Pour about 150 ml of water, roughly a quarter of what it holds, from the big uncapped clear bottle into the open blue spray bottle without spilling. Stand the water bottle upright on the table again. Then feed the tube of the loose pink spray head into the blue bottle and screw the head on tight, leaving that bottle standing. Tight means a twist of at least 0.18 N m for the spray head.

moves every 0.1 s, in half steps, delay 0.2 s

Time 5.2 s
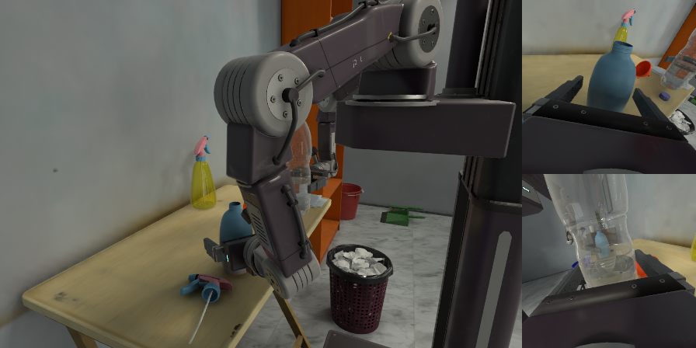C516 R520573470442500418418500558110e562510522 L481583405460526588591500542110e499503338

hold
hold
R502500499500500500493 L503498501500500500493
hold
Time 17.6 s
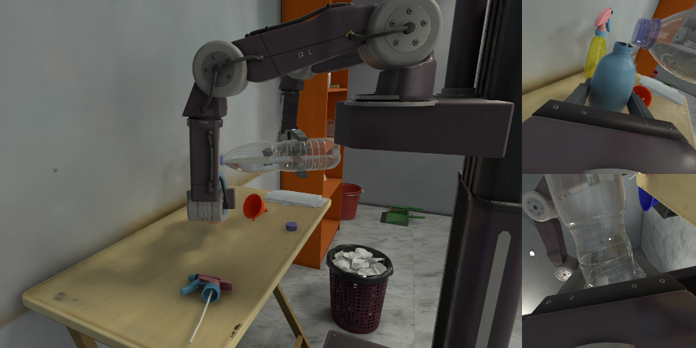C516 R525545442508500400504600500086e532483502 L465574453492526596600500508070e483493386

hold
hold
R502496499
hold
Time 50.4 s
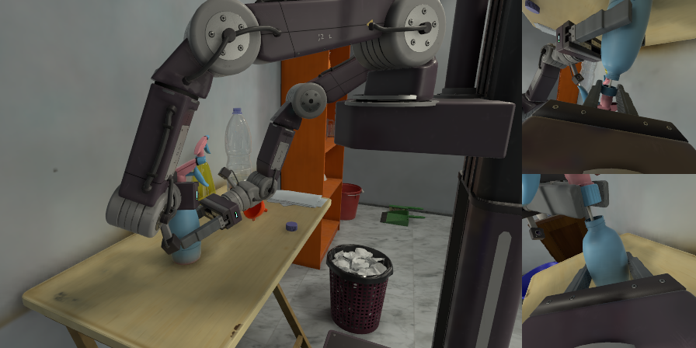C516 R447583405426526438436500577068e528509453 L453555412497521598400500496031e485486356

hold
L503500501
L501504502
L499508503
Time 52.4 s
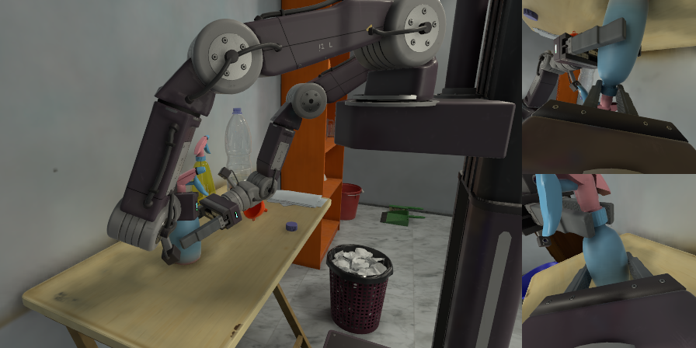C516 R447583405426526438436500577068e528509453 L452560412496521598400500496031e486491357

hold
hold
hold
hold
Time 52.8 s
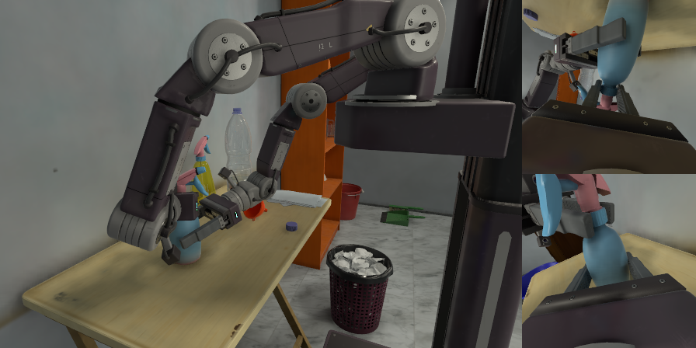C516 R447583405426526438436500577068e528509453 L452560413496521598400500496054e486491357

hold
hold
L503496492
L502494480
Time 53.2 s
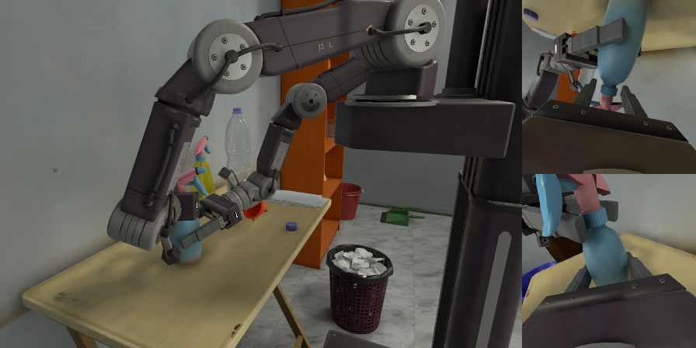C516 R447583405426526438436500577068e528509453 L452560413496521598400500496054e486491357

L504488463494502502500
L505484452488506503500
L509480444479510507500
L508478442469514509500
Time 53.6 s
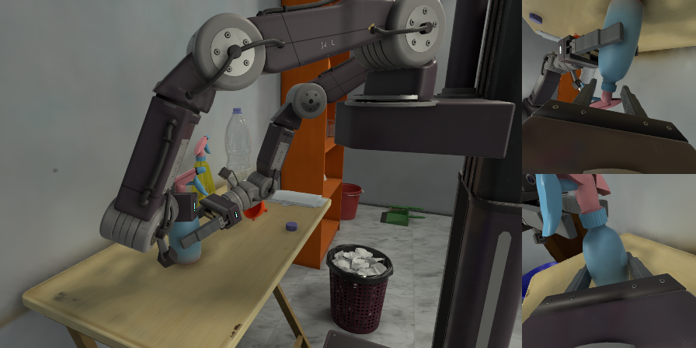C516 R447583405426526438436500577068e528509453 L453558404498526596400498499054e487488353

L509476450460518513500
L509474461452522514500
L509474475448524516500
L506474484448524516500
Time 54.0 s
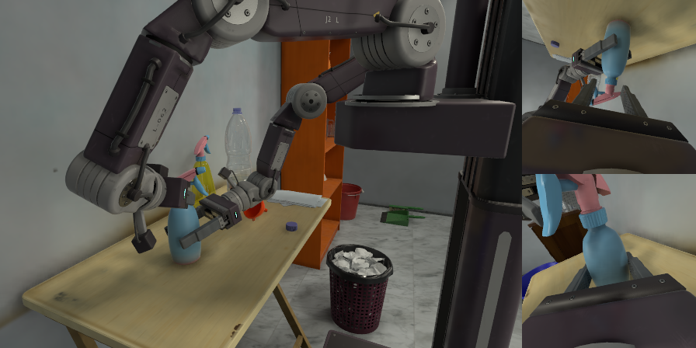C516 R447583405426526438436500577068e528509453 L454554395505550587401491511054e488471352

L505472496448522516500
L504470505446522517500
L503470516446522517500
L500470526448522516500
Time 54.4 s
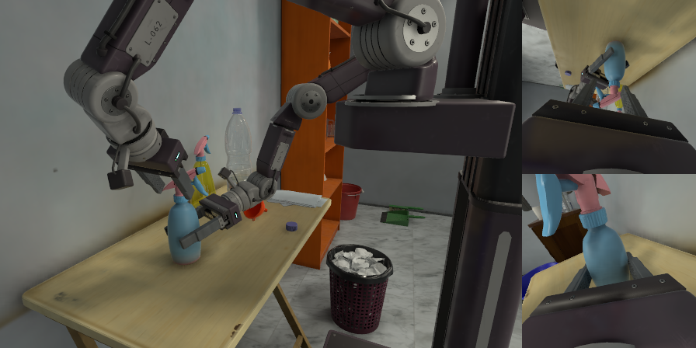C516 R447583405426526438436500577068e528509453 L455549393509579560406488531054e491449363

L499470538447522514500
L496468547449522513500
L495468550454520514500
L495472550460518513500
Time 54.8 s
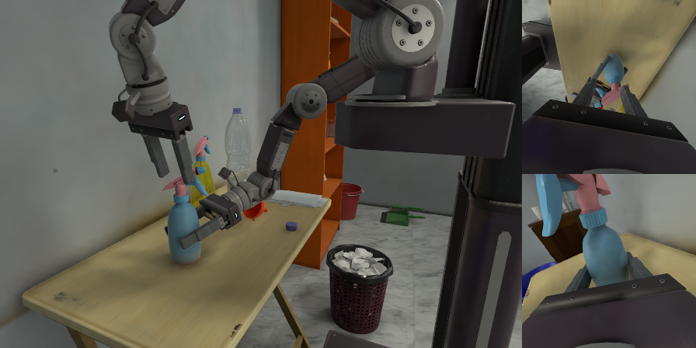C516 R447583405426526438436500577068e528509453 L454543400507597525413493549054e498435381

L498478540470514511500
L499486529479508507500
L500492515488476503500
L501496506496434500500
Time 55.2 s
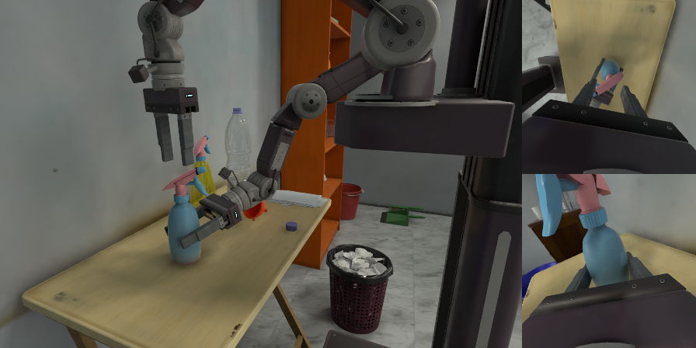C516 R447583405426526438436500577068e528509452 L453538409500600500418500557054e502432394

L503498501500408500500
L504500498500402500500
L504498500500402500500
L504498500500402500500
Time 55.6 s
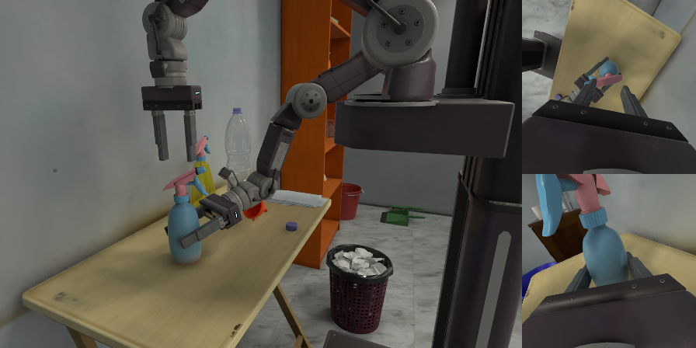C516 R447583405426526438436500577068e528509453 L452538409500600500400500505054e502432395

L503498501500402500500
L503498501500402500500
L503498501500402500500
L503498501500402500500
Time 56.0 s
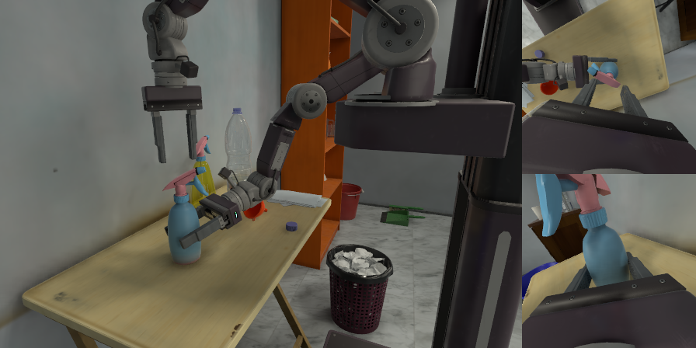C516 R447583405426526438436500577068e528509453 L452538409500600500422500438054e502433395

L503498501500402500500
L503498501500402500500
L503498501500402500500
L503498501500404500500
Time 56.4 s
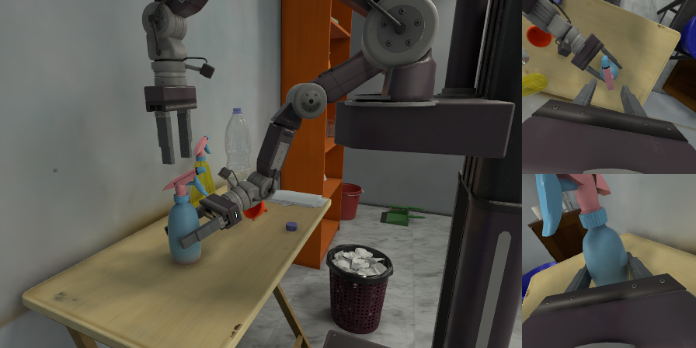C516 R447583405426526438436500577068e528509453 L452538409500600500482500402054e502433395

L503512501500432500500
L503530501500470500500
L503554501
L503574501501500502500
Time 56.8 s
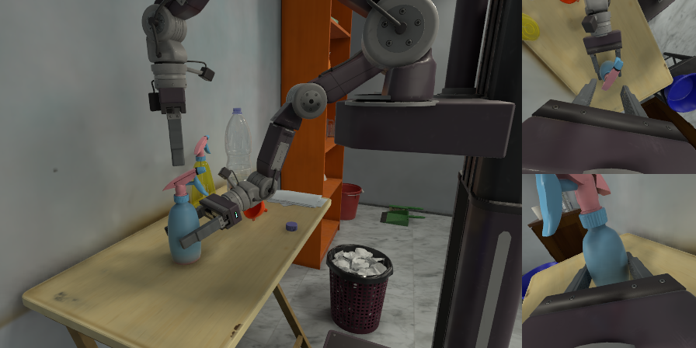C516 R447583405426526438436500577068e528509452 L452541409501600500531500405054e501434395

L503578501
L504568500
L503548501
L503528501
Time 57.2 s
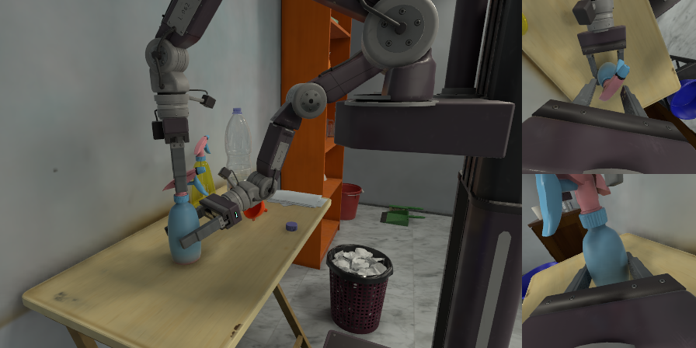C516 R447583405426526438436500577068e528509453 L453557409501600500531500405054e495443397

L503512501
hold
hold
hold
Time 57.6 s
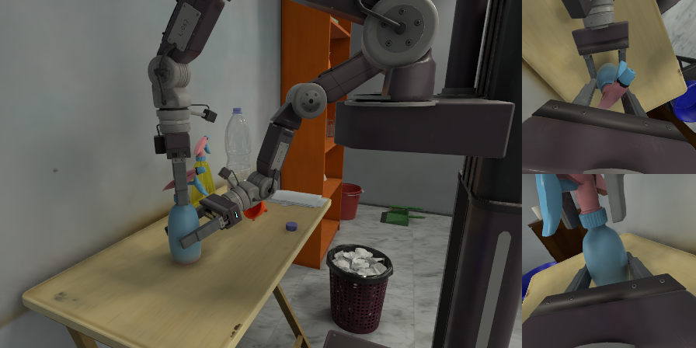C516 R447583405426526438436500577068e528509453 L453561409500600500531500405054e493445397

L500498500500500500460
L500498500500500500460
L503498501500500500460
L504498500498500501460
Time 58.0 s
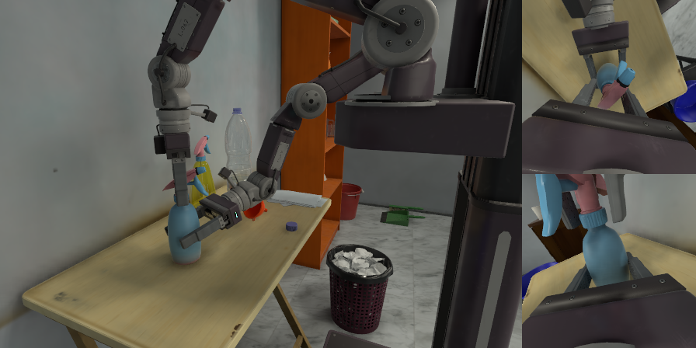C516 R447583405426526438436500577068e528509453 L452561409500600501531500405042e493445397

L504498500498500501490
L503498501500500500490
L503498501500500500490
hold
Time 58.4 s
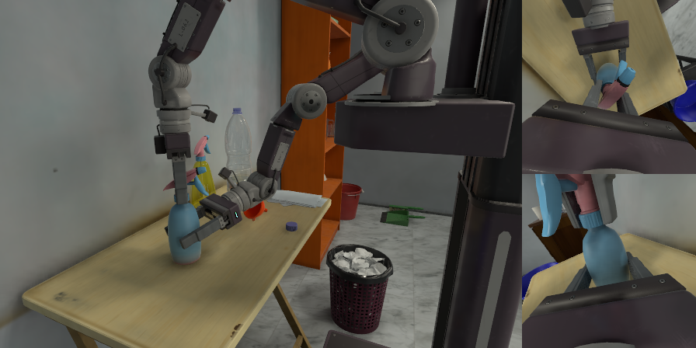C516 R447583405426526438436500577068e528509453 L452561409500600500531500405031e493445397

hold
hold
hold
L503498501500544500500
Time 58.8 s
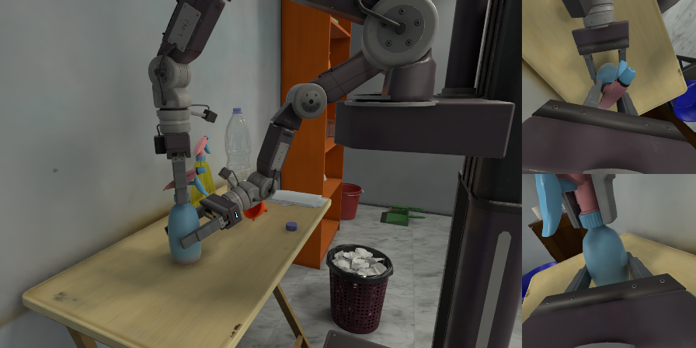C516 R447583405426526438436500577068e528509453 L452561409500600500531500405031e493445397

L503498501500588500500
L503498501500606500500
L503498501500606500500
L503498501500606500500
